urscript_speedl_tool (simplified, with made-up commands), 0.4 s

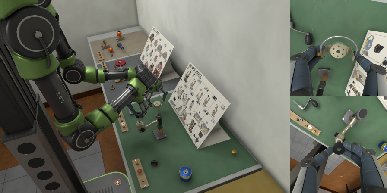R -112 738 798, 0 100 1, 87 1 -50, 24, tips 0 -21 145, 12 20 147, -12 20 147. L -18 859 1017, 0 100 0, 94 0 33, 69, tips 0 44 145, 12 -42 147, -12 -42 147. Base. Camera 1725, -6 62 78, 99 10 0

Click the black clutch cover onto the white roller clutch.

right: speedl(in_tool([-0.001, -0.002, 0.014, 0.00, -0.01, 0.00]), a=5)
right: rq_move(236)
right: set_thumb([0.000, 0.000, 0.000])
right: set_index([0.000, 0.000, 0.000])
right: set_middle([0.000, 0.000, 0.000])
left: speedl(in_tool([0.000, 0.000, 0.000, 0.00, 0.00, 0.00]), a=5)
left: rq_move(145)
left: set_thumb([0.000, 0.000, 0.000])
left: set_index([0.000, 0.000, 0.000])
left: set_middle([0.000, 0.000, 0.000])
set_base([0.000, 0.000, 0.000])
